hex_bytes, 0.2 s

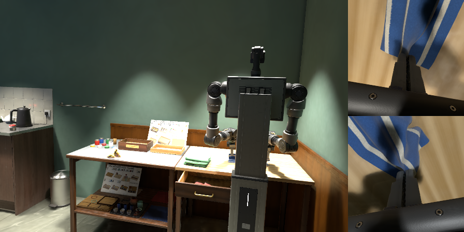R 818 555 1997, 9 96 27, 47 -29 83, 2. L 528 554 2063, 11 96 27, -16 28 -94, 3. Base. Camera 1423, 0 12 99, 100 -3 0

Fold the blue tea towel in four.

800800800800800800F89800800800800800800F83800800800
